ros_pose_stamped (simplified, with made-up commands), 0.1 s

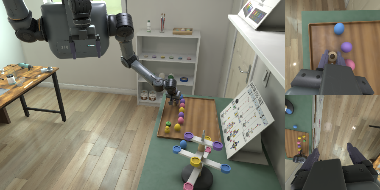R 316 55 522, 0 0 -100, 0 -100 0, 94. L -12 590 38, -42 32 -85, 60 80 0, 27. Base. Camera 1252 144 816, -87 14 -48, 17 99 -1
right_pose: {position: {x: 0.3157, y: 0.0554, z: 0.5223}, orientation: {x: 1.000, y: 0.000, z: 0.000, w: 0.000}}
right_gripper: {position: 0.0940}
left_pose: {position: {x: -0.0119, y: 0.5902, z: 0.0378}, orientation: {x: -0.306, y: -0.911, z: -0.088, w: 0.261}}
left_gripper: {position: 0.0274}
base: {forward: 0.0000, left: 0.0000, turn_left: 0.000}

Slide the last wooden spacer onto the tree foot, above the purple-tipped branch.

left_pose: {position: {x: -0.0119, y: 0.5902, z: 0.0428}, orientation: {x: -0.306, y: -0.911, z: -0.089, w: 0.261}}
left_gripper: {position: 0.0135}
base: {forward: 0.0001, left: 0.0000, turn_left: 0.000}
